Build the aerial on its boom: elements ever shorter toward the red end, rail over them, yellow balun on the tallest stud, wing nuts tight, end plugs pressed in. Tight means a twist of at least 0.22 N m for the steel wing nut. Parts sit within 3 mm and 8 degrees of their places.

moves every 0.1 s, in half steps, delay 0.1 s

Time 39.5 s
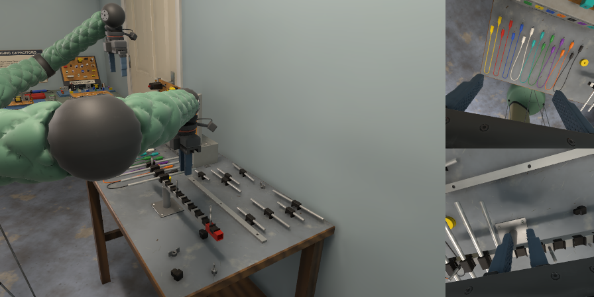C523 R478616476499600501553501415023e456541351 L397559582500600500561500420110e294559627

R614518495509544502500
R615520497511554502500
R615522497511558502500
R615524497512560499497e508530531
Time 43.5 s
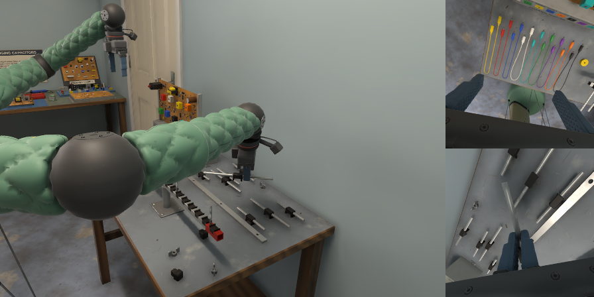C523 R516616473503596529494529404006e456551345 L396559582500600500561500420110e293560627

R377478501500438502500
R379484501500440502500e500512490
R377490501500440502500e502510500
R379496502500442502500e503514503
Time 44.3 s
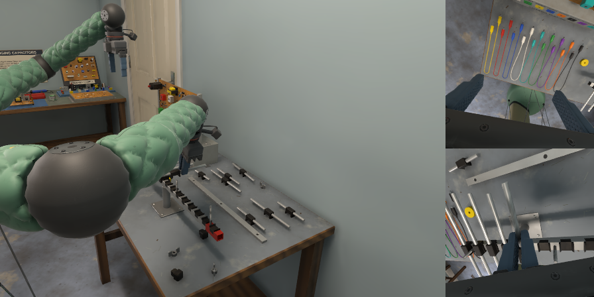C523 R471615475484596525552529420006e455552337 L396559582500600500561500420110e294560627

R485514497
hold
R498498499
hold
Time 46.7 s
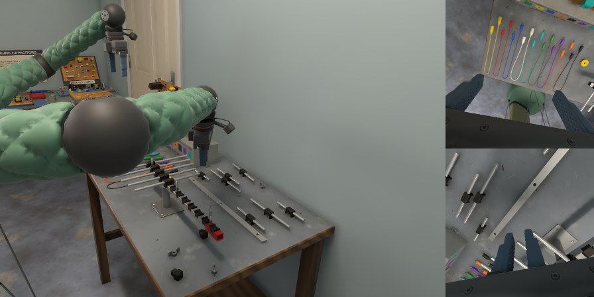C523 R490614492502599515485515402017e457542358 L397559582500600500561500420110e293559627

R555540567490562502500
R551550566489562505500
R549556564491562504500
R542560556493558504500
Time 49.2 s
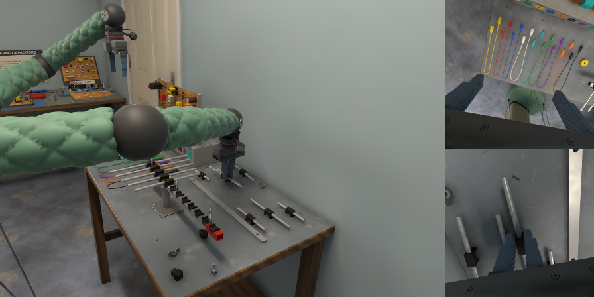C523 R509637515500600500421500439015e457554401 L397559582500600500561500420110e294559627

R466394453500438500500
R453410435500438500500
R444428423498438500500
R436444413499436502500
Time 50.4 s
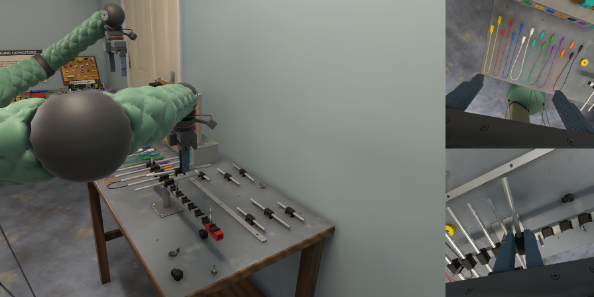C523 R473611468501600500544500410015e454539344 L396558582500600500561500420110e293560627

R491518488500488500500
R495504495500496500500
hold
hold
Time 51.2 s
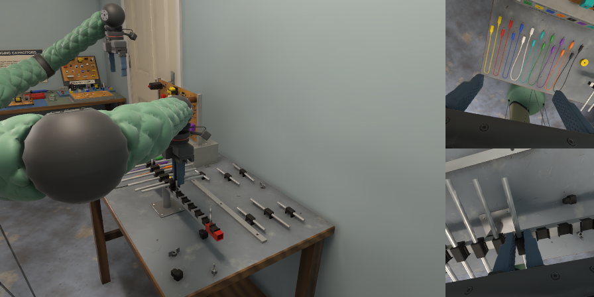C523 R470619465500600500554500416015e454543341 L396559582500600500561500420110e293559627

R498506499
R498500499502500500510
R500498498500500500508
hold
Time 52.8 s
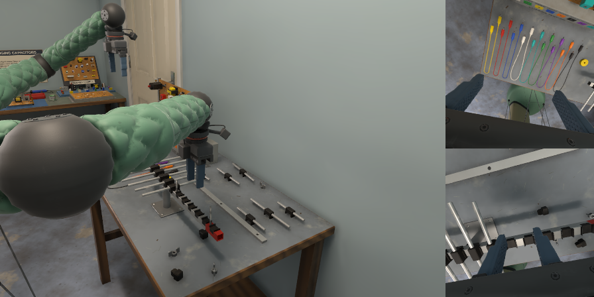C523 R485614452498600499554500416043e452543332 L397558581500600500561500420110e294560627

R522586454488502519500e512550516
R504586464488500517500e513552521
R494566477491500513500e512542524
R490542486494500508500e510530522
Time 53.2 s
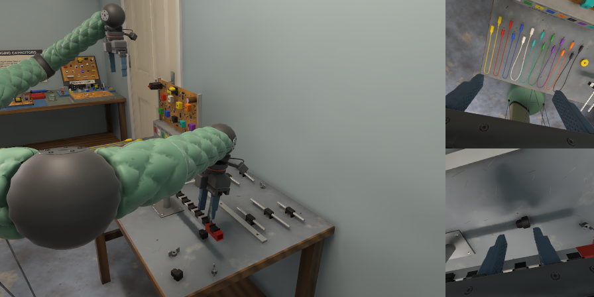C523 R491633442483598490554500416043e453553332 L396559582500600500561500420110e293559627

R494520491e506516515
R497502497
R498496499500500500500
hold
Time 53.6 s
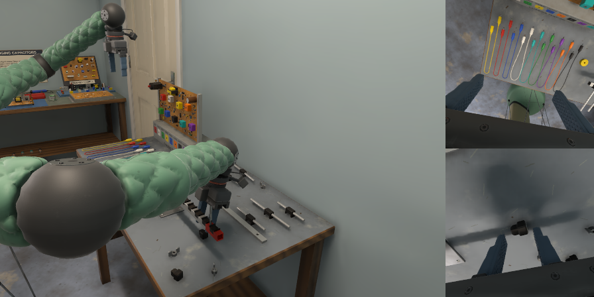C523 R490640440480597487554500416043e454556333 L396558582500600500561500420110e293560627

R500500498
R497516497
R492530494
R492530494
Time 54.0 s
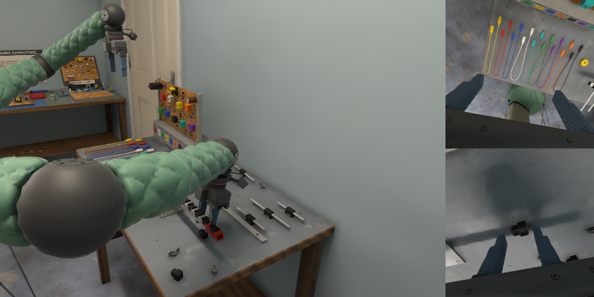C523 R490641440480597487554500416043e454556333 L396559582500600500561500420110e293560627

R495520495
R495508497
R498500499500500500460
R498498499500500500460
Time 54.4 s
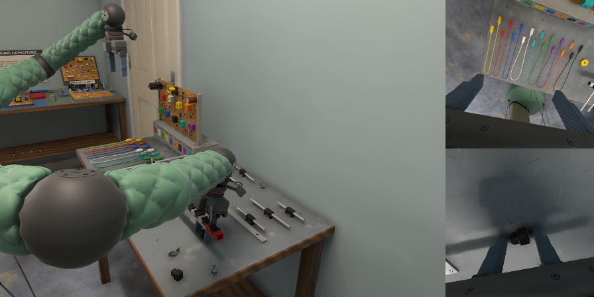C523 R489646439479597487554500416043e454559333 L397559582500600500561500420110e293560627

R498498499500500500460
hold
R500492498
R507466502
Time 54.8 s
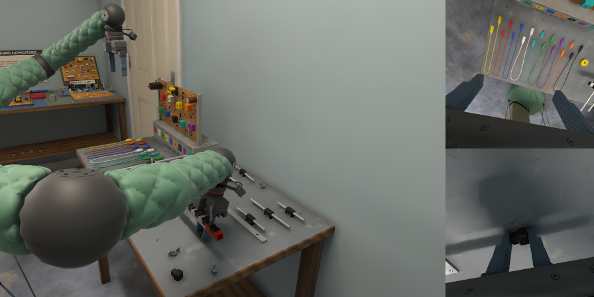C523 R489646439479597487554500416027e454559333 L396559582500600500561500420110e293560627

R512434507
R516402508e503460520
R519386504500502500500e500452516
R512390483500510500500e493454496
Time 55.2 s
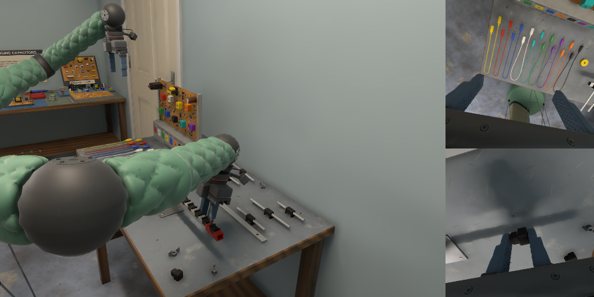C523 R492634441479597487554500416027e454554334 L397559582500600500561500420110e293559627

R495414456500520500500e483466465
R464446443500534500500e475478438
R431482443500546500500e472494428
R404514459500556500500e473506430
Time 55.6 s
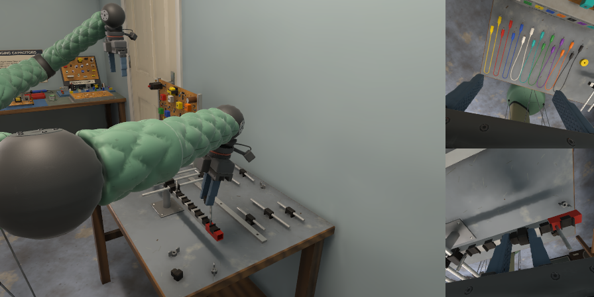C523 R490616434478597490540500409027e449544325 L397559582500600500561500420110e294560627

R391538481500562502500e478518444
R391562493500564502500e483528457
R404578496500564502500e487534462
R430588484500562502500e487544462
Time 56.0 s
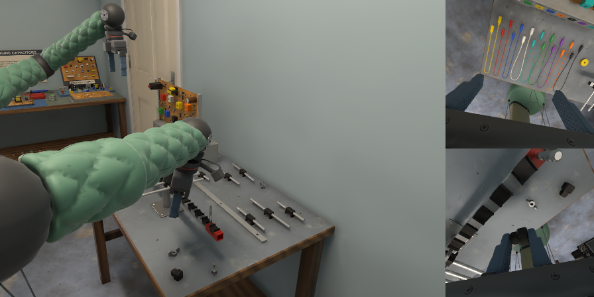C523 R468623429476597501496500400027e443546310 L396558582500600500561500420110e293560627

R455588474502556500500e485544463
R480570476502538500500e490534476
R492546485500522500500
R496528493500510500500
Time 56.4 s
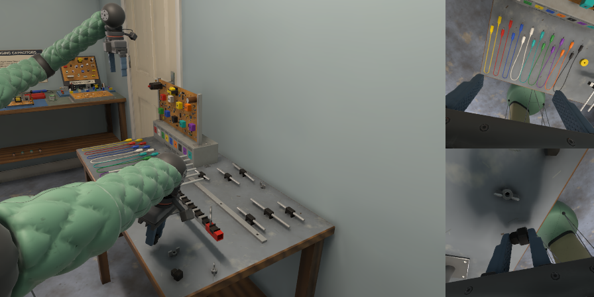C523 R458641425478597510458500409027e439554301 L396558581500600500561500420110e293560627

R498514499
R498506499
R500502498
hold
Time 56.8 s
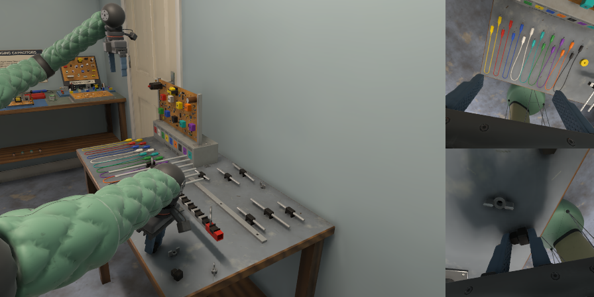C523 R457646424478597511454500411027e439556301 L396559582500600500561500420110e293560627

hold
hold
R498498499500500500516
hold
hold
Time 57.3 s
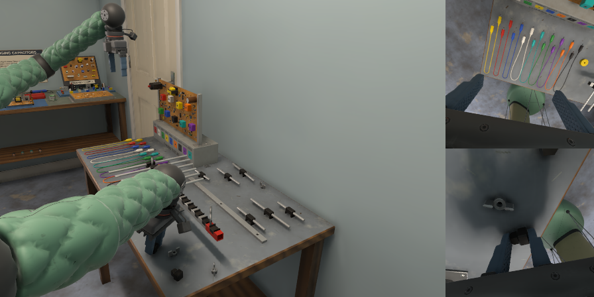C523 R457646424478597511454500411027e439556301 L396559582500600500561500420110e293560627

hold
R500492498
R505466495
R512436491
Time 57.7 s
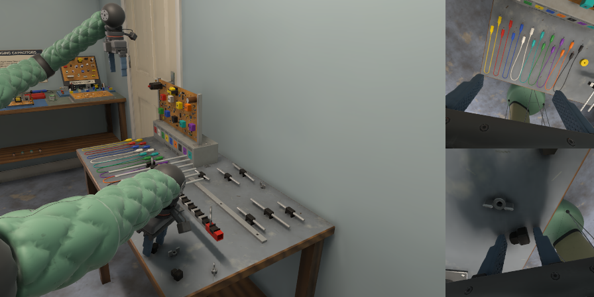C523 R458646424478597511454500411043e439556301 L396559582500600500561500420110e293560627

R522414490e493462496
R534404494e497458505
R557404507e507462521
R577414522500500500493
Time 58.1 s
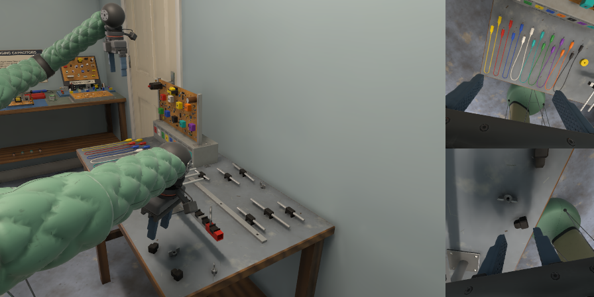C523 R463629423478597511454500411043e437548299 L396558582500600500561500420110e293560627

R591432538
R597452551500500498488e542488580
R598488557497510495500e544492590
R598516563495524489494e543500594
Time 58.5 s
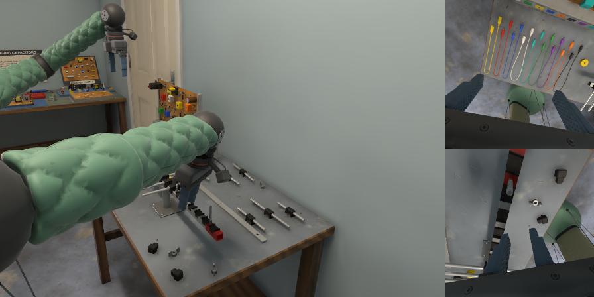C523 R482614431478597511454500411031e443543310 L397559582500600500561500420110e293560627

R598536563492536485500e543506601
R599546560488544482500e540506608
R602550558485548481500e538506616
R601548554483546481500
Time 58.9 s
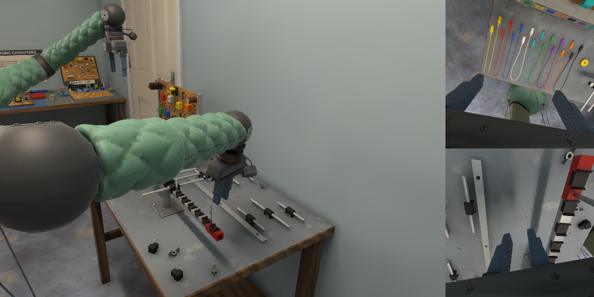C523 R504621444489599508433499425025e451542330 L396558582500600500561500420110e293560627

R603544553487534487500
R601542550494520491497
R598540546499510494500
R586534539
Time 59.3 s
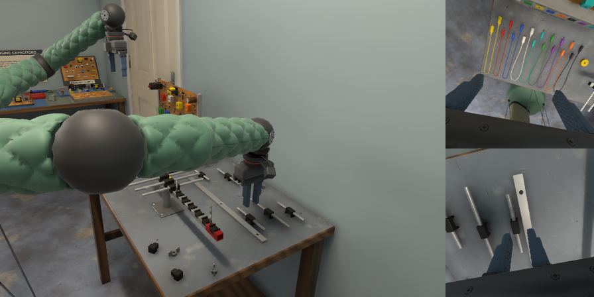C523 R530632458499600500416499445022e458549359 L397559582500600500561500420110e293559627

R562526528
R539518517
R518510506
R504502499500500498500
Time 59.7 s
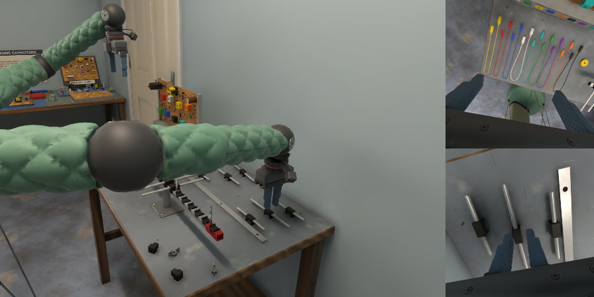C523 R542637463499600500416499446022e460555369 L397559582500600500561500420110e293559627

hold
hold
R500516498
R500532498
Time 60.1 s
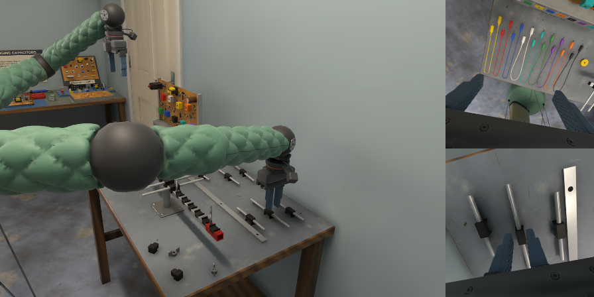C523 R542637463500600500416500446022e460555370 L396558582500600500561500420110e293559627

R499530496
R499518496e502518526
R497508497
R498498499500500500478
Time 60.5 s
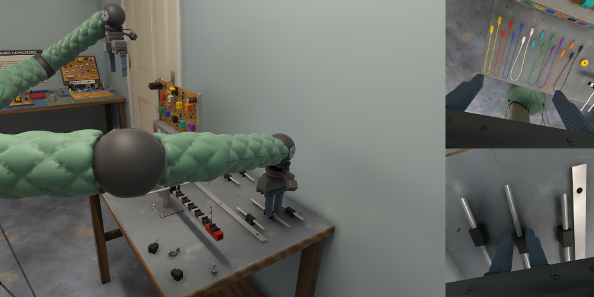C523 R543644463500600500416500446022e460558371 L397559582500600500561500420110e293560627

hold
R498498499
hold
R497494497500496500500
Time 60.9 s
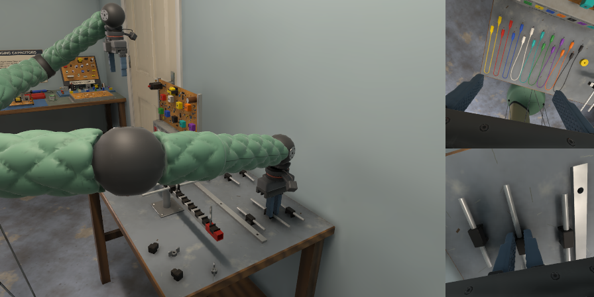C523 R543644463500600500416500446015e460558371 L396559582500600500561500420110e293560627

R491466496500482500500
R481434496500466500500
R460406495500452500500
R437394493500440500500
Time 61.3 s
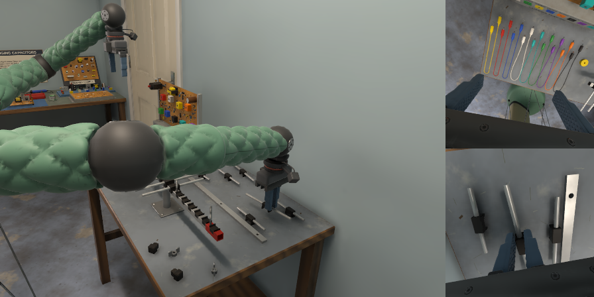C523 R540635463500600500427500431015e460554368 L397559582500600500561500420110e293560627

R419398487500434500500
R404410486500434502500e488454449
R396428486500436502500e488464451
R388440488500434502500e486470452
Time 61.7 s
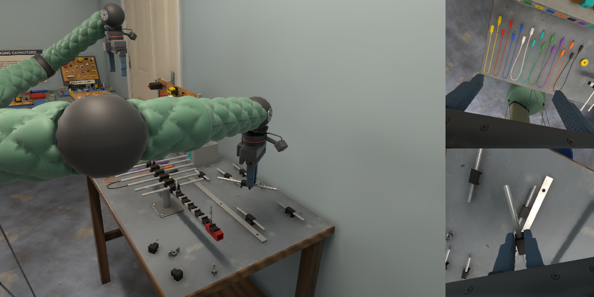C523 R522615461501600500468500405015e457541355 L396558582500600500561500420110e293560627

R379456486500434502500e487478456
R377470485499434502500
R375488485499434502500
R377506485500436502500e494508468
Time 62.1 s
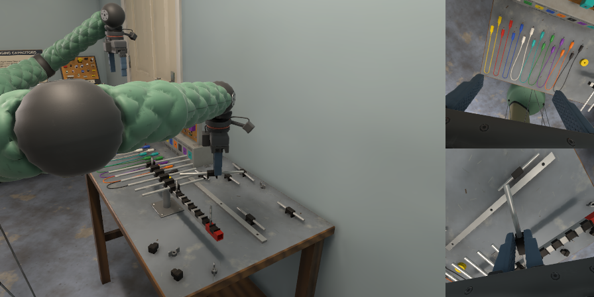C523 R493606459501600500523500403015e452534339 L396558582500600500561500420110e293560627

R396524486500444502500
R425532489500458502500
R458540496500474502500
R483536498
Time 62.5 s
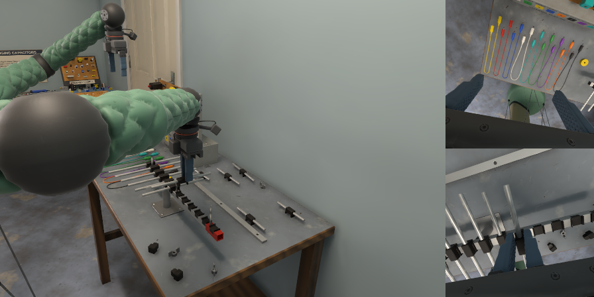C523 R476612457500600500553500415015e451536334 L396558582500600500561500420110e293559627

R496520499
R498506499500500500500
hold
hold
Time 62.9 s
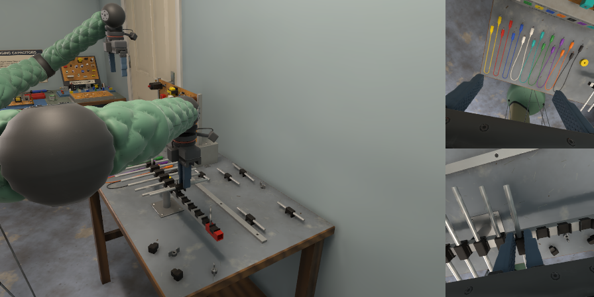C523 R476616457500600500554500416015e452539334 L397559582500600500561500420110e293559627

R499508496
R501520496
R499520496
R500512498
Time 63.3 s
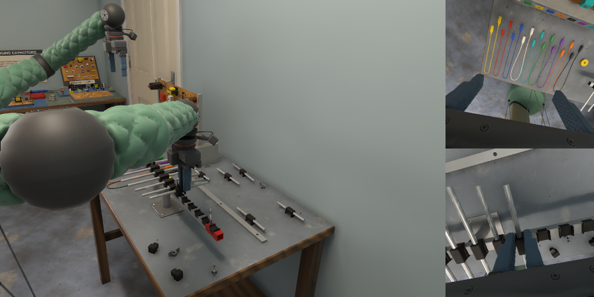C523 R476619457500600500554500416015e452541334 L396559582500600500561500420110e293559627

R498504499
R498500499500500500510
R500500498500500500508
Re503498512
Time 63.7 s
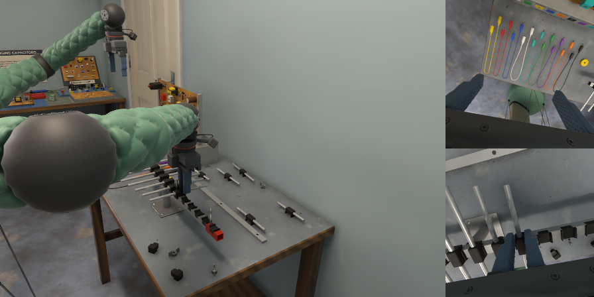C523 R476621457500600500554500416024e452542334 L396559582500600500561500420110e293559627

hold
R498492499
R498474500500504500500
R504456509502510500500
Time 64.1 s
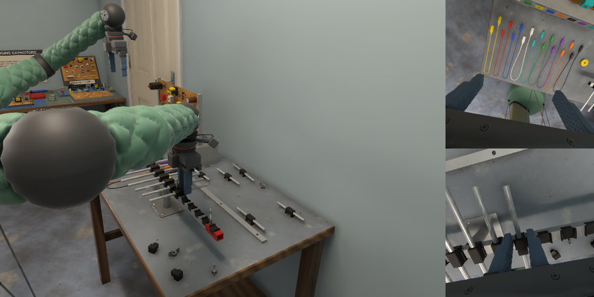C523 R476619457500600500553500415023e452540335 L397559582500600500561500420110e293560627

R523458538504526501500
R543470568505544503500
R555486592505556503500
R564498602506560501497e520508608
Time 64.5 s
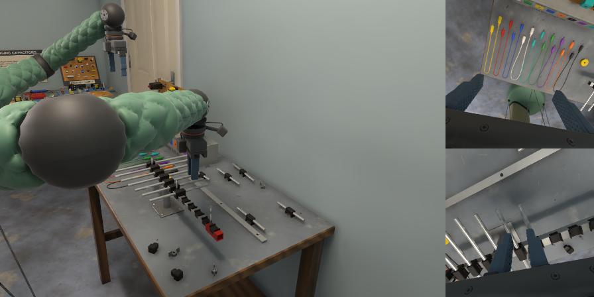C523 R483613468499600503532503405023e454538342 L396558582500600500561500420110e293560627

R567508605508562500500e517512613
R566512601510560498500
R566518603510562498500
R566524601509562496497
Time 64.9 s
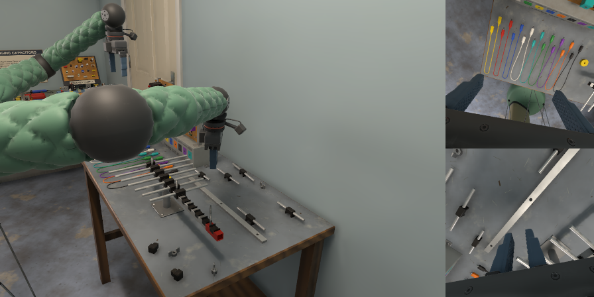C523 R498616491500600508486508401020e457540364 L397559582500600500561500420110e294559627

R567528597509562494500
R569532599509562494500
R566540593507560494500
R563546590506560492500
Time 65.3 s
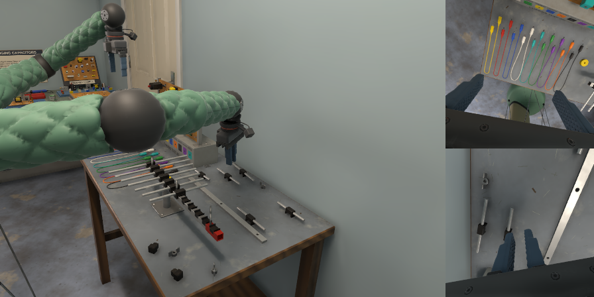C523 R513623513507599512443514419017e458546388 L396559582500600500561500420110e294559627

R558554579506558492500
R550558564504552493500
R536550539504540493500
R519536520502526493500
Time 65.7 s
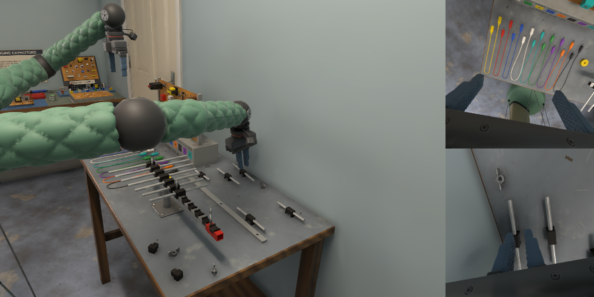C523 R525635529515598510416518449017e454556413 L397559582500600500561500420110e294559627

R509518502501514496500
hold
hold
hold
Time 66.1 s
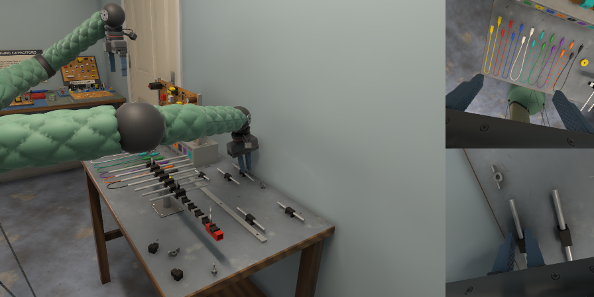C523 R527639531518598509412520457017e452559418 L396558582500600500561500420110e294559627

R502514500e489526531
R504530501e486534536
R504528501
R502518500500498500500
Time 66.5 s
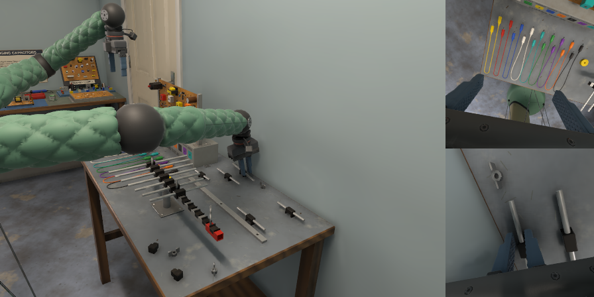C523 R528644531518598509412520457017e452562420 L396559582500600500561500420110e294559627

R500506498
R497500497502500500483
hold
hold
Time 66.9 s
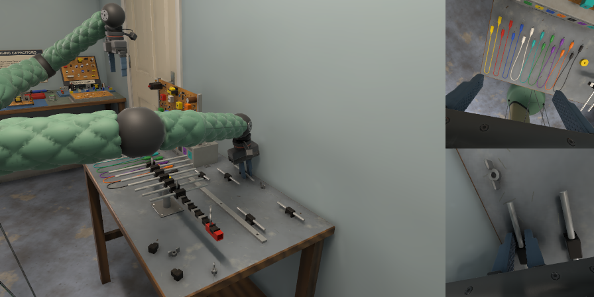C523 R528646531518598510412521456017e452563420 L396559582500600500561500420110e294559627

hold
R497492497500498498500
R491466488500484498500
R482436476500470500500
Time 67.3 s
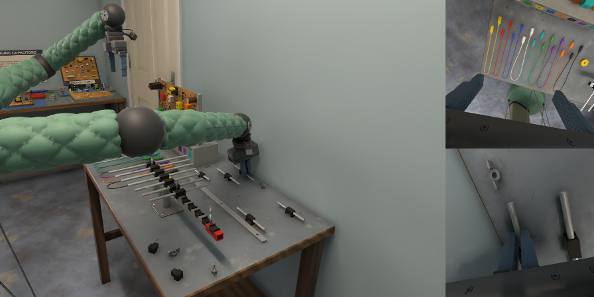C523 R528645531519598510414521454006e452562420 L397559582500600500561500420110e294559627

R471416449500456502500
R463412425500446502500
R459422405500444500500
R455434400500442500500
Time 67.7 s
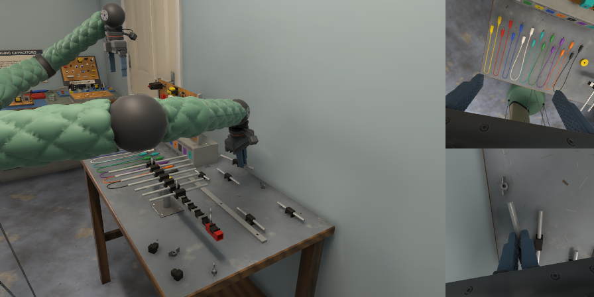C523 R522628519515598516434522428006e456551401 L396558581500600500561500420110e294559627

R452442394499440502500
R447450391499442502500
R445454390499442502500e498488389
R442456387499442502500
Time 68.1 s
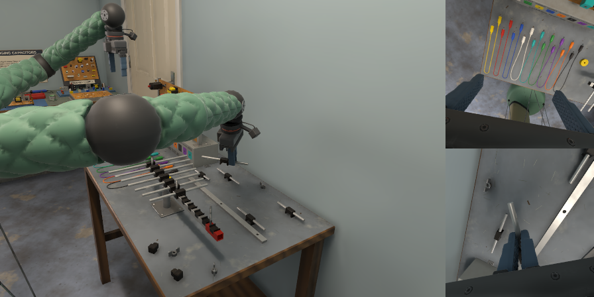C523 R509615494506598520477521405006e458543365 L396559582500600500561500420110e293559627

R438464387499442502500
R436470388500442502500
R434482388500442502500
R432494389499442502500e479514404
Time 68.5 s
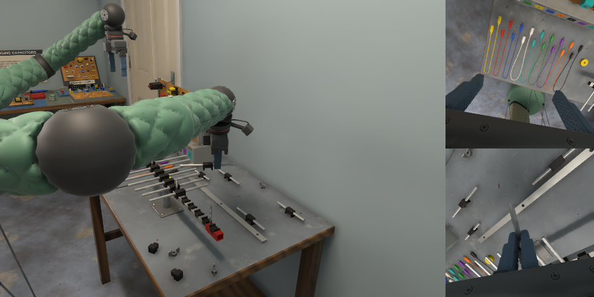C523 R497609473498598521514521403006e455543345 L396558582500600500561500420110e293560627

R436514398499444502500
R446530414498450500500
R464540445498468500500
R483538471499484502500
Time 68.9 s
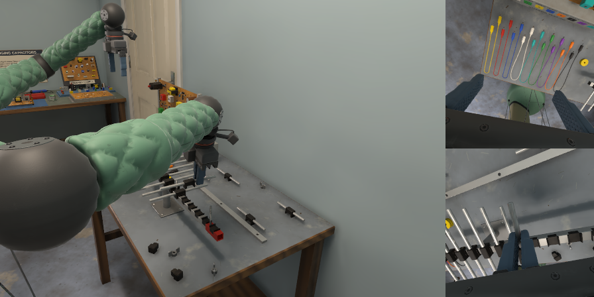C523 R485613453490598518550520416006e450546325 L396558582500600500561500420110e293560627

R493522489500494502500
R497506497500498500500
hold
hold
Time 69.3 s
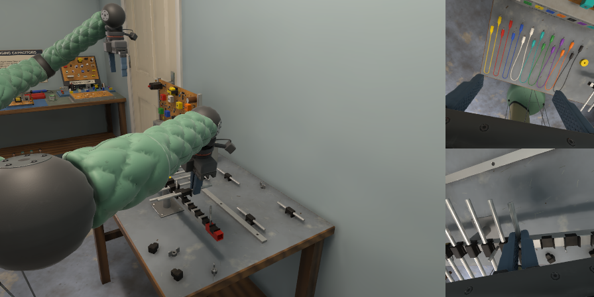C523 R483618451489598517553521418006e449550322 L397559582500600500561500420110e293560627

hold
hold
R501498496
hold
hold
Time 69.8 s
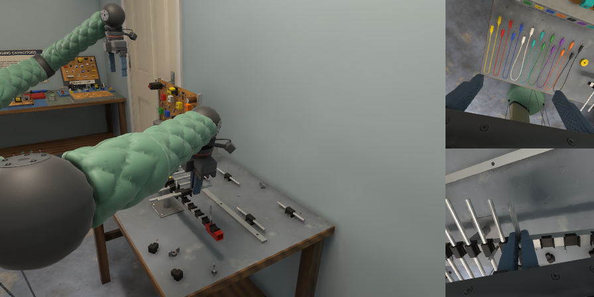C523 R483618451489598517553521418006e449550322 L397559582500600500561500420110e293560627

hold
R498510500
R496522501
R498522499e507512513
R498512499e504504509
